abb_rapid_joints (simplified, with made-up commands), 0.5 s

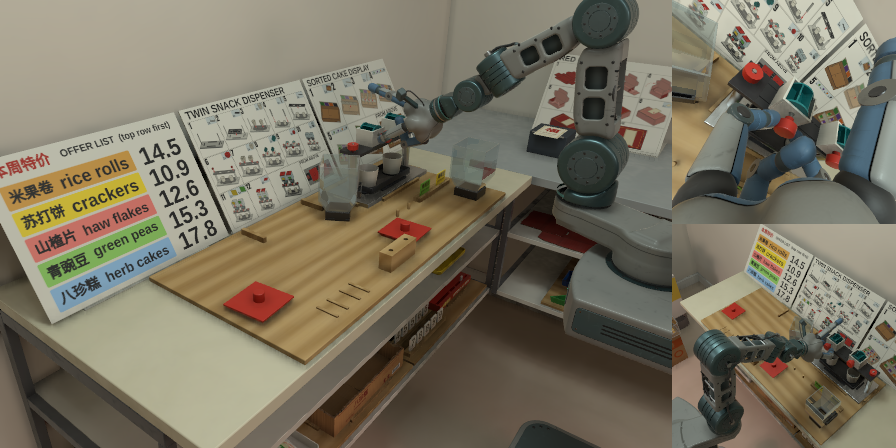R joints 21 -22 0 134 4 -10 93, 699 -72 176, 83 -5 -56, -6 -100 1, 24, tips 0 -20 157, 126 0 136, 0 23 159, 23 0 99. Torso joints 582. Base. Camera 11 1082 607, 53 -72 -45, -80 -60 2
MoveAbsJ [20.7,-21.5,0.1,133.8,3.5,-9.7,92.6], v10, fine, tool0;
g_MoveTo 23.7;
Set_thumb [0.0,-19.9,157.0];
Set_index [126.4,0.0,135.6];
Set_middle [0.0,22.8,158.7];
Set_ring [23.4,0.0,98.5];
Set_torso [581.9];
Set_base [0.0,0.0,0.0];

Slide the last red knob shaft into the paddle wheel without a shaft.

MoveAbsJ [20.4,-21.1,2.1,131.5,3.4,-9.5,92.4], v20, fine, tool0;
g_MoveTo 8.8;
Set_thumb [0.0,-11.1,153.0];
Set_index [125.8,0.0,136.1];
Set_middle [0.0,9.2,152.6];
Set_ring [23.3,0.0,99.2];
Set_base [-0.1,0.0,0.0];
